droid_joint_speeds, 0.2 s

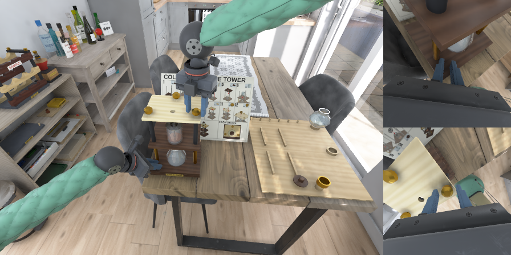R joints 130 30 -128 120 114 -62 105, 630 -67 293, 0 0 -100, -54 -84 0, 42. L joints 27 47 -48 129 47 -58 7, 623 85 43, 41 -59 -70, -82 -58 0, 16. Torso joints 640. Base. Camera 144 -7 648, 75 -7 -66, -9 -100 0

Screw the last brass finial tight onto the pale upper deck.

[-0.21, 0.13, 0.25, 0.00, -0.17, -0.21, -1.82, 0.62, 0.00, 0.00, 0.00, 0.00, 0.00, 0.00, 0.00, 0.86, 0.000, 0.000, 0.000, 0.00]
